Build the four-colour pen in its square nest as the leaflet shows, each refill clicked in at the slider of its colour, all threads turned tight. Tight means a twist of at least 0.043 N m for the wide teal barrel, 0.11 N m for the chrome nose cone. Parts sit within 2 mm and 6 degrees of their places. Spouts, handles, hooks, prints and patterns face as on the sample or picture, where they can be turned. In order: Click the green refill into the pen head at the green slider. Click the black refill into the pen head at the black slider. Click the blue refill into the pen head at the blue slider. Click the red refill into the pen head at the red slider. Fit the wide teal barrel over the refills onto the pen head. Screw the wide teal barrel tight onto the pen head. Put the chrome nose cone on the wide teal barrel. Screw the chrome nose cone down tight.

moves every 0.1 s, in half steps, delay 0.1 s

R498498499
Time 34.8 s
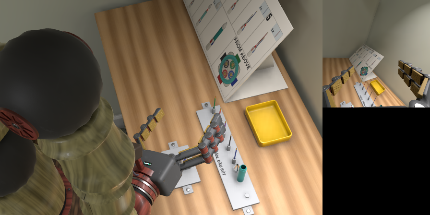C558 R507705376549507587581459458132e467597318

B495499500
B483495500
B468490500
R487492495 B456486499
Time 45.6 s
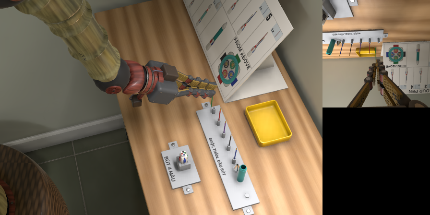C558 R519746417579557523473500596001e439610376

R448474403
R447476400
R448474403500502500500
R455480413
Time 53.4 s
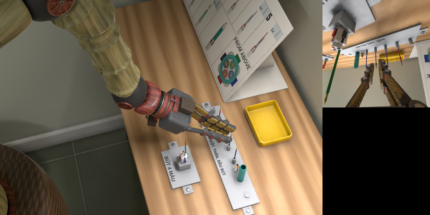C558 R530760396581558491511500599014e450621380

hold
hold
hold
hold
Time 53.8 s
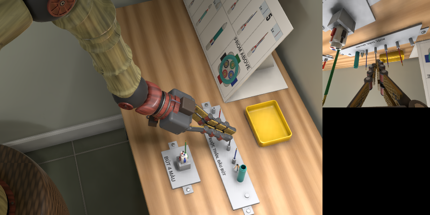C558 R531761396581558491511500599001e451622380

hold
R498494499
R499488497
R499474497
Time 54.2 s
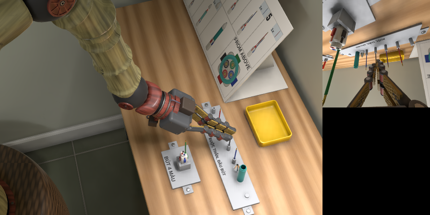C558 R531760396581558491511500599001e451622380

R497458497
R494442498
R487436495
R465442490
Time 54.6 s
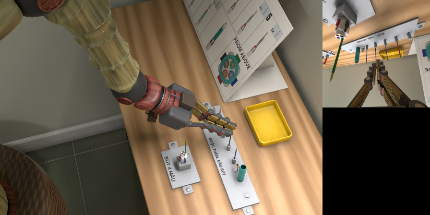C558 R530753396581558492511500599001e448615378

R440452485
R420458480
R411462476
R410466474
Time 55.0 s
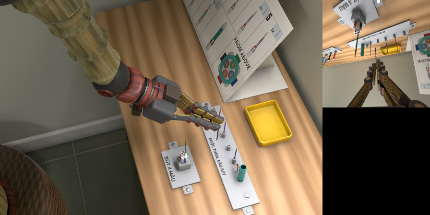C558 R519743394581558492510499599001e438605373

R416472474
R435484474
R454500475
R476514483
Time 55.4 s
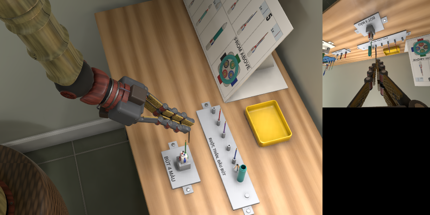C558 R503738388581558492510499599001e427599370

R491520490
R498516495
R499508497
hold
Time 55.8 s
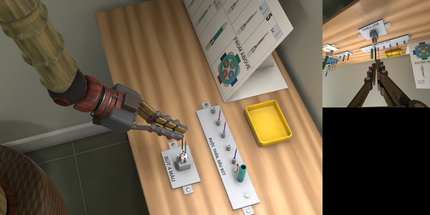C558 R500741386581558491511500599001e428601371

hold
hold
hold
hold
